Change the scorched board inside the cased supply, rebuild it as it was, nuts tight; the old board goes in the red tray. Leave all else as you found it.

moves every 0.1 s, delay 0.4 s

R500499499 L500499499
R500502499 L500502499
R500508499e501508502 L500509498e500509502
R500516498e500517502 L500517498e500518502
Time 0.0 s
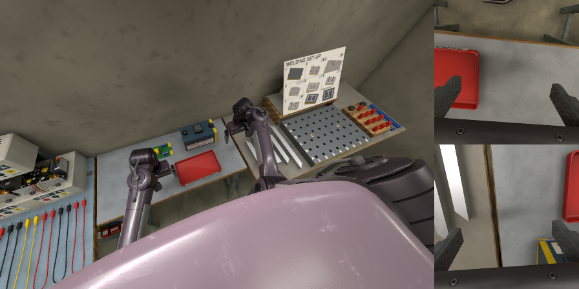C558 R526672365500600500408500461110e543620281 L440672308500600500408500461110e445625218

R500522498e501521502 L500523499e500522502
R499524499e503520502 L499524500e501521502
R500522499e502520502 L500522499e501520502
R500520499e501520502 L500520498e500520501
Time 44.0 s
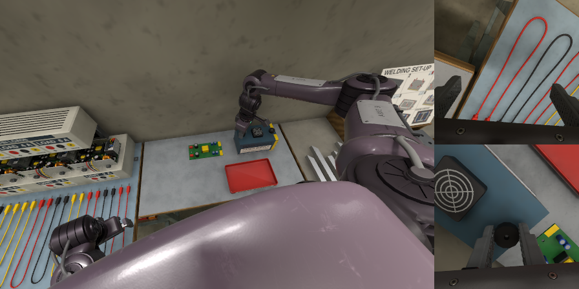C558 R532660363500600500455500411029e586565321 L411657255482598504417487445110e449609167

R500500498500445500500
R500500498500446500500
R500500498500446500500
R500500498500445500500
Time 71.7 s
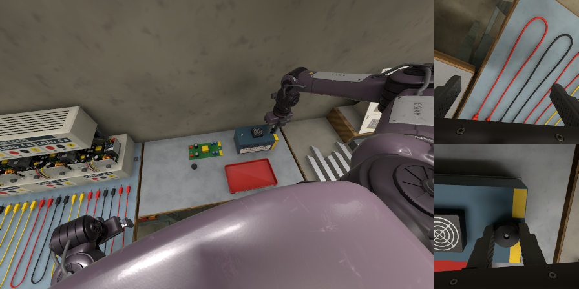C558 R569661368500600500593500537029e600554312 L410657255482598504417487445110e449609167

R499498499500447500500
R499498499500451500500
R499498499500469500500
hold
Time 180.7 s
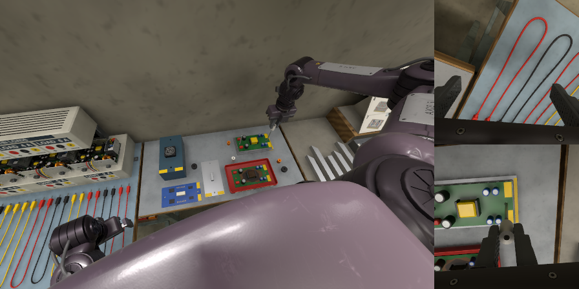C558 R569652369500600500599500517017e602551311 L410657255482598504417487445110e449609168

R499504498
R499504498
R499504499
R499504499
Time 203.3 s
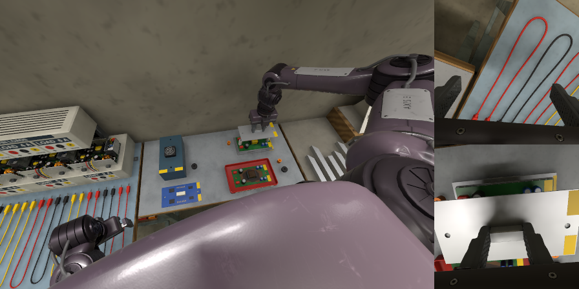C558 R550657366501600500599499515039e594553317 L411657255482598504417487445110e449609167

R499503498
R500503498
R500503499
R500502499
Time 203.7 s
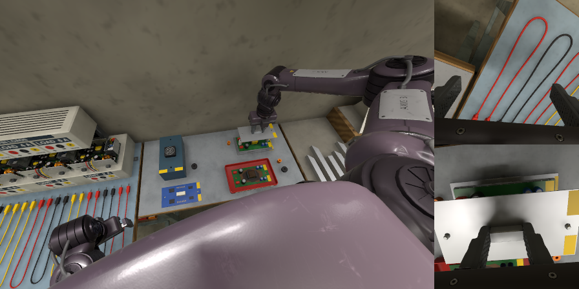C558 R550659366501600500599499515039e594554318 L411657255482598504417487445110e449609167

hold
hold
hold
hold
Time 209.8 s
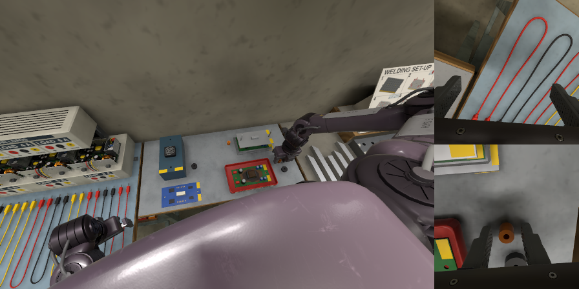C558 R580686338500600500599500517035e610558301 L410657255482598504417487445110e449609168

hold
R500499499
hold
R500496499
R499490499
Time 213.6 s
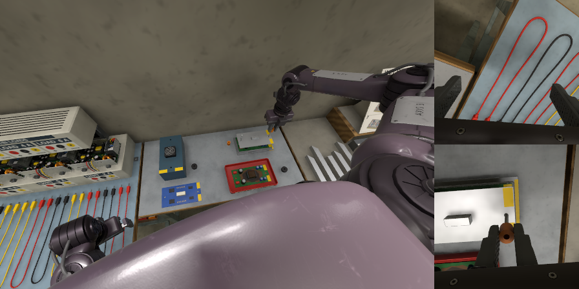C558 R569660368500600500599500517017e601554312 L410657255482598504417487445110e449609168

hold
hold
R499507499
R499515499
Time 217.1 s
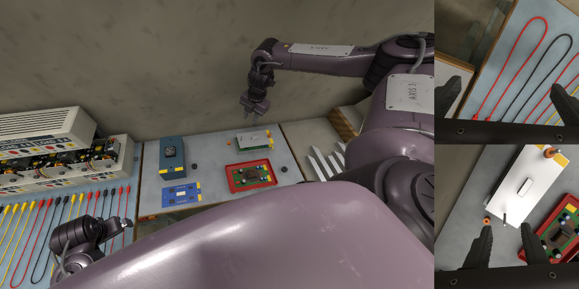C558 R535638367500600500570500428035e588545322 L411657255482598504417487445110e449609167

R490543498500515501500
R495538499500507500500
R497530499
R499521499
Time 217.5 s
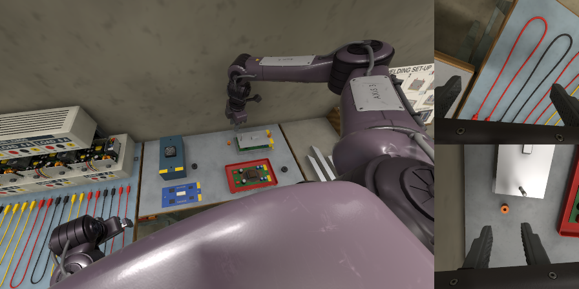C558 R520652366501600500531500405035e575553328 L411657255482598504417487445110e450609167

R501511499
R501504499
hold
R500499499
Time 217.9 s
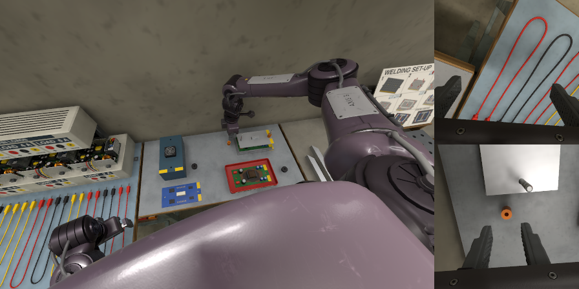C558 R516669366501600499517499401035e568562329 L411657255482598504417487445110e450609167

hold
R500505499
R500515499
R500523498
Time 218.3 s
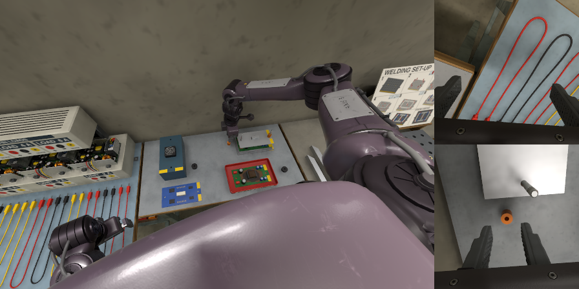C558 R517672366501600500517500401035e567564329 L411657255482598504417487445110e450609167

R501524499
R500521499
R500515499
R500509499
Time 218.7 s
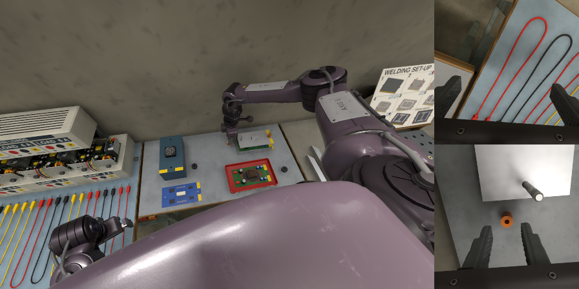C558 R516677366501600500517499401035e566566329 L411657255482598504417487445110e450609167

hold
hold
hold
R500499499501500501476
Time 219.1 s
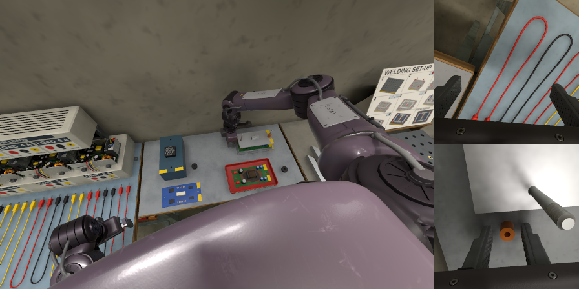C558 R516685366501600500517499401035e562571328 L411657255482598504417487445110e450609167

hold
R501499499500500500500
hold
R500499499
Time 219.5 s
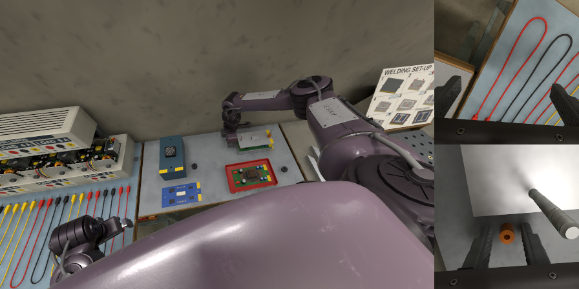C558 R517686366500600500517500401035e562571328 L411657255482598504417487445110e450609167

hold
R500496499
R500491499500500500490
R500479499
R501466498
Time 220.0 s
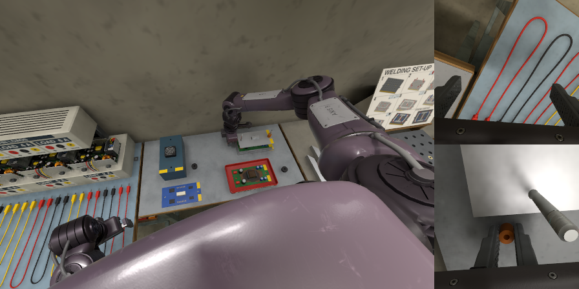C558 R517686366500600500517500401017e563571328 L411657255482598504417487445110e450609167

R502456499
R503453498e513475502
R504454498500495500500
R505458497500486500500
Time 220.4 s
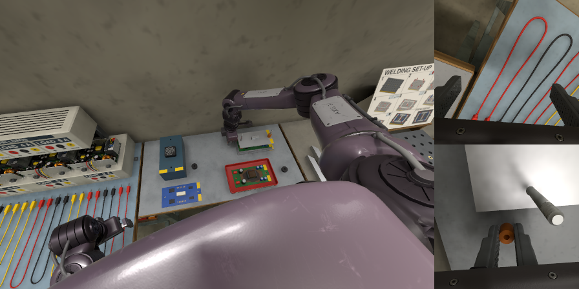C558 R517681366500600500517500401017e565569328 L411657255482598504417487445110e450609167

R508462497500474499500
R510464497500462499500
R514468496499456500500
R519471495499454500500
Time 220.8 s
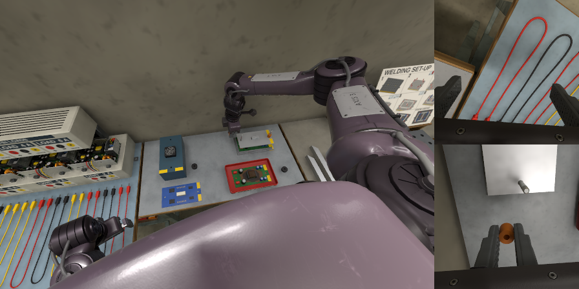C558 R518662366500600501520501402017e572559328 L411657255482598504417487445110e450609167

R522484494500454500500e516485492
R521506494500453500500
R515521496500456500500
R507526498500461500500
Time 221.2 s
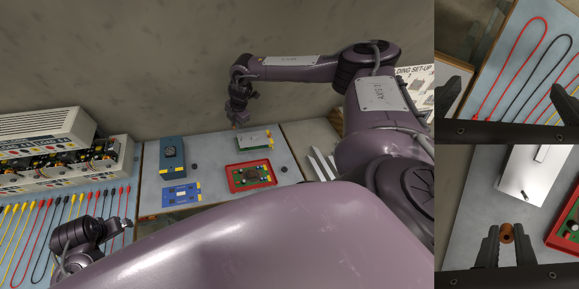C558 R522646365500600500566500425017e579550326 L411657255482598504417487445110e450609167

R502523499500469500500
R500517499501481500500
R499509498501491500500
hold
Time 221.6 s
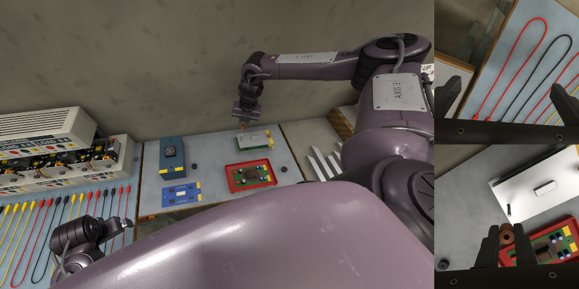C558 R531647363500600500599500484017e585547324 L411657255482598504417487445110e449609168

hold
hold
hold
R500500499
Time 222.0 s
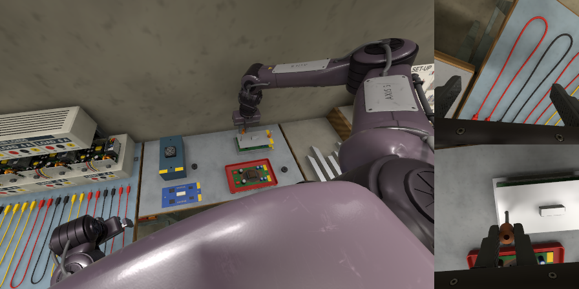C558 R531655363500600500599500517017e583549324 L411657255482598503417487445110e450609167

R500502499
R500503499
R500503499
R500504499
R500504499
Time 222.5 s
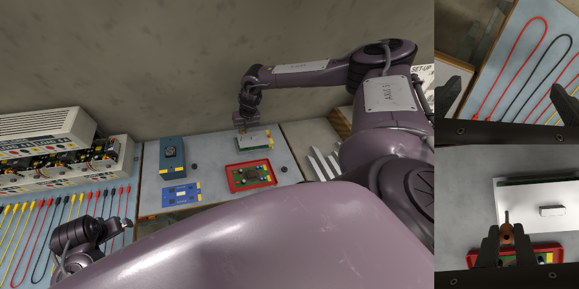C558 R531655363500600500599500517017e583549324 L411657255482598504417487445110e450609167

R500504499
R500505499
R500505499
R500504499
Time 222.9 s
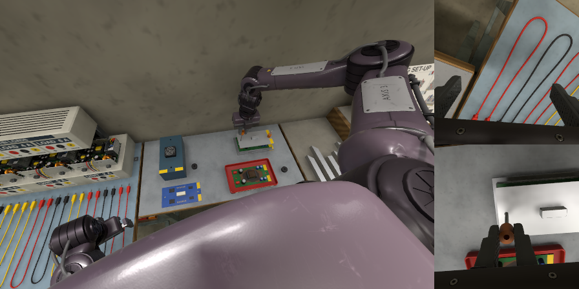C558 R531657363500600500599500517017e583550325 L411657255482598504417487445110e450609167

R499503499
R500503499
R500503499
hold
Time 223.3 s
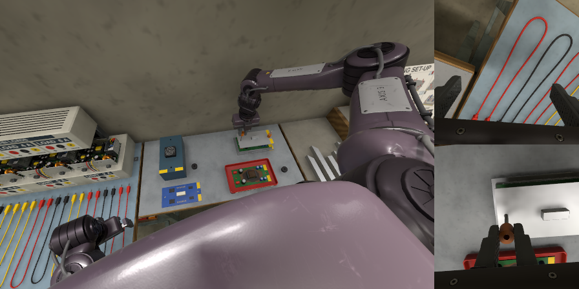C558 R531659363500600500599500517017e582551325 L411657255482598504417487445110e450609167

hold
R500500498
R500498498
hold
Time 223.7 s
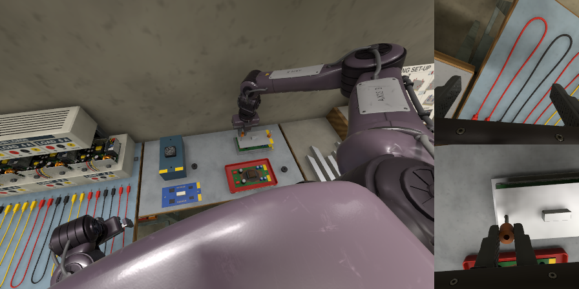C558 R531660363500600500599500517017e582552326 L411657255482598504417487445110e450609168

hold
R500500498
R500501499
R500502499
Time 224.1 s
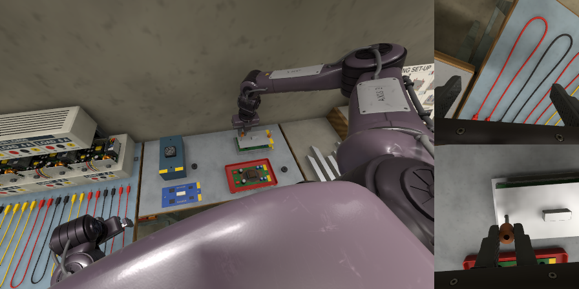C558 R531660363500600500599500517017e582552325 L411657255482598503417487445110e450609167

R500502499
hold
hold
hold
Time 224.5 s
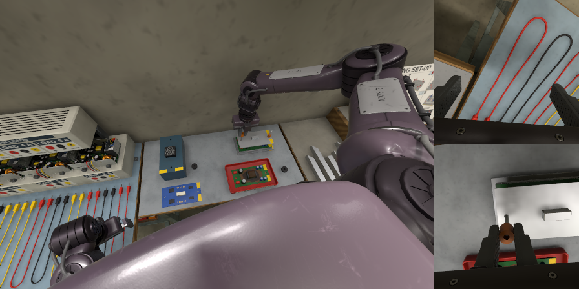C558 R531661363500600500599500517017e582552325 L411657255482598504417487445110e450609167

R500507499e494502503
R500515499e491504504
R499518499
R499517499
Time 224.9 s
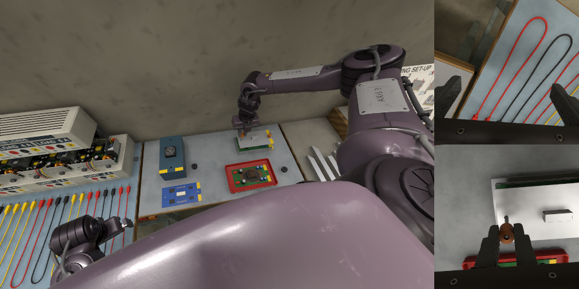C558 R531661362500600500599500517017e582552325 L411657255482598504417487445110e450609167

R500514498
R500509499
R500504499
hold
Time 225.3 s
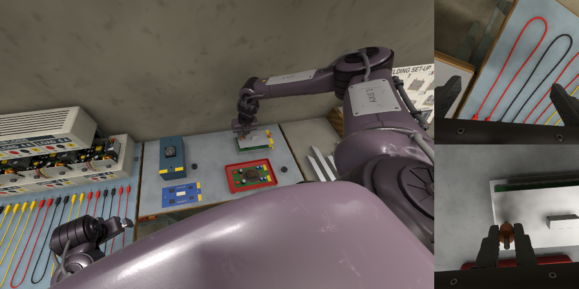C558 R531668363500600500599500517017e579554326 L411657255482598504417487445110e450609167

hold
R500499499500500500540
hold
hold
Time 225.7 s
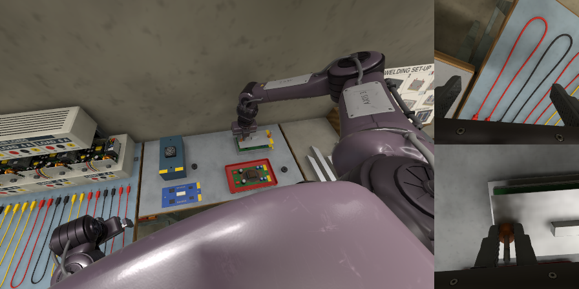C558 R531672363500600500599500517017e578556326 L411657255482598504417487445110e450609167

hold
hold
hold
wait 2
R500493499
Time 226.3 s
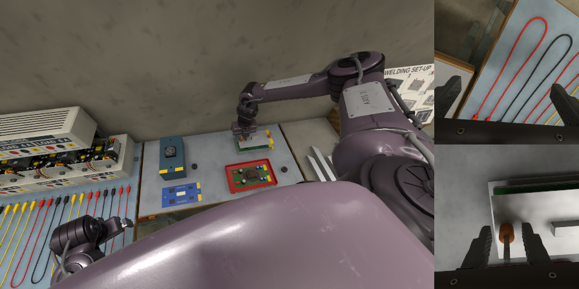C558 R531672363500600500599500517044e578556326 L411657255482598504417487445110e450609167

R500482498
R500471498
R500463499
R498457497
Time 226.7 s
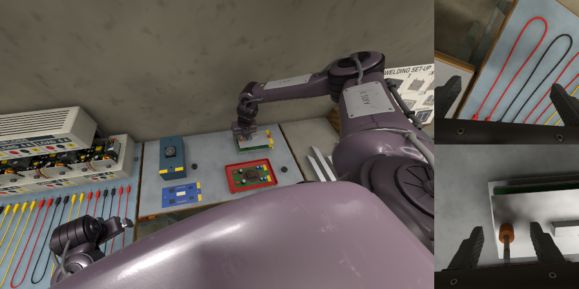C558 R531671363500600500599500517057e578556326 L411657255482598504417487445110e450609167

R493452493
R484457485
R474470475e495487502
R466487468e485494507
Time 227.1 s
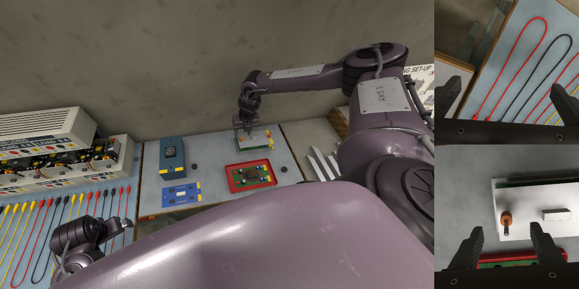C558 R531658362500600500599500517057e582551325 L411657255482598504417487445110e450609167

R462501465e478501510
R461510464e474505511
R461512465 Le499501501
R462512464
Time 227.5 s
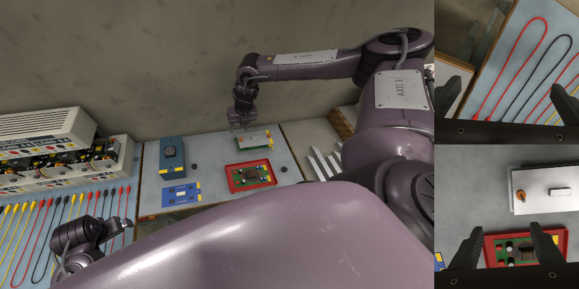C558 R523642355500600500599500517057e584544324 L411657255482598504417487445110e449609167

R462512464
R463513464
R462512465
R462512465
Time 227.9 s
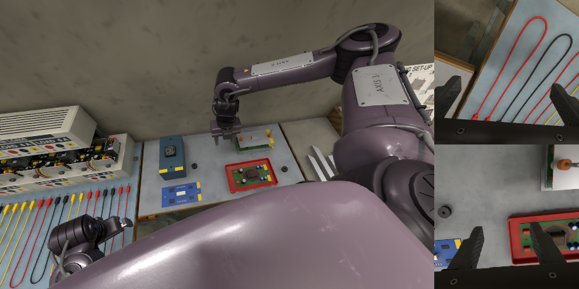C558 R506646340500600500599500517057e573545328 L411657255482598504417487445110e450610167

R462513464
R462513465
R463512465
R464512465
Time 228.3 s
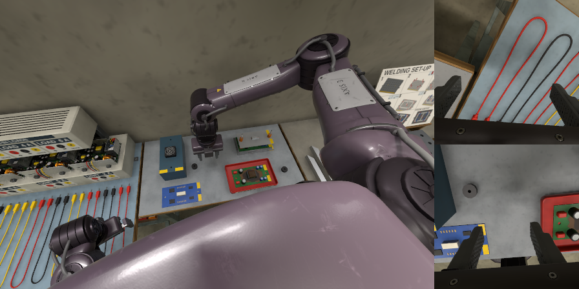C558 R489652325501600500599499517057e557550332 L411657255482598504417487445110e450609167

R464513465
R468518469
R477524477
R487525487e481514489
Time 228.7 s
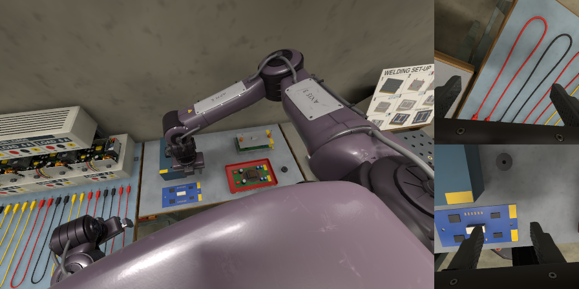C558 R473658309501600500599499517057e538557331 L411657255482598504417487445110e450609167

R495520495e490509493
R500513499
hold
hold
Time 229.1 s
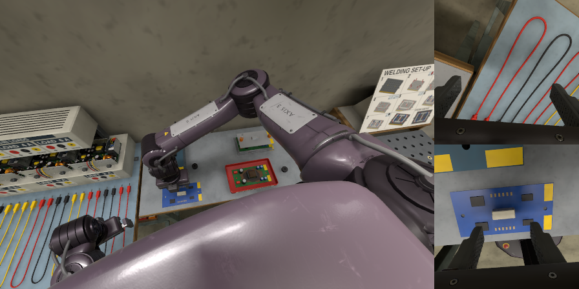C558 R460667298501600500599499517057e522565325 L411657255482598504417487445110e450609168

hold
hold
hold
R502500500
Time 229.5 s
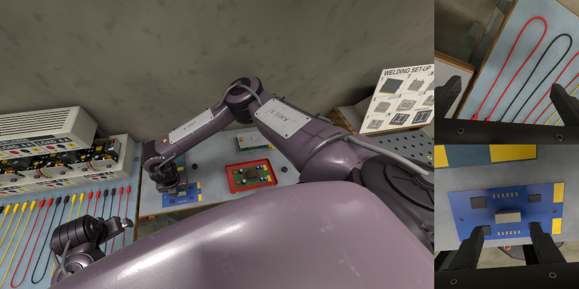C558 R459672297500600500599500517057e519568323 L411657255482598504417487445110e450609168

R503500500
R503500500
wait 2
R501510500
R502521500
